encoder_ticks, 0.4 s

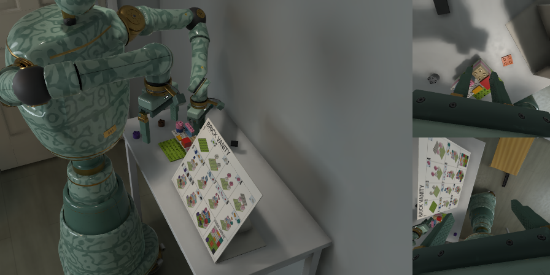R joints 126 24 -105 88 -96 109 -154, 465 -102 512, 0 0 -100, 0 -100 0, 110. L joints 51 75 -90 123 75 -74 84, 283 345 130, 1 1 -100, 12 -99 -1, 34. Torso joints 417. Base. Camera 1122 -869 1302, -43 64 -63, 83 56 2
3477,2316,849,3052,953,3287,292,110,2631,2904,1020,3446,2904,1206,3008,34,417,0,0,2048

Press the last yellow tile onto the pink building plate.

3477,2316,849,3052,953,3287,291,110,2648,2899,1028,3371,2949,1249,2390,34,417,0,0,2048
